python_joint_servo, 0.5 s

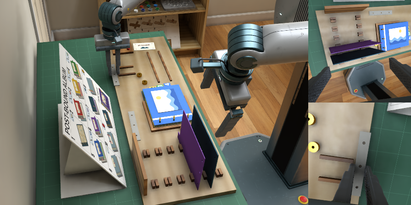R joints 72 33 -79 74 -105 87 -45, 713 -256 30, 0 0 -100, 100 -9 0, 21. L joints -43 130 37 97 -42 67 -162, 585 327 304, -3 -36 -93, -8 -93 36, 128. Torso joints 753. Base. Camera 959 926 924, -25 -71 -66, -95 31 3
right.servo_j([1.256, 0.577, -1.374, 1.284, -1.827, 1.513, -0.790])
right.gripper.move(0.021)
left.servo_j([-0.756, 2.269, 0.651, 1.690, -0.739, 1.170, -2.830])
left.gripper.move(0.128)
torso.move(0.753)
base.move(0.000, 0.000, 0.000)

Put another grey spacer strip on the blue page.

right.servo_j([1.289, 0.557, -1.351, 1.405, -1.817, 1.594, -0.462])
right.gripper.move(0.000)
left.servo_j([-0.754, 2.268, 0.650, 1.692, -0.740, 1.170, -2.829])
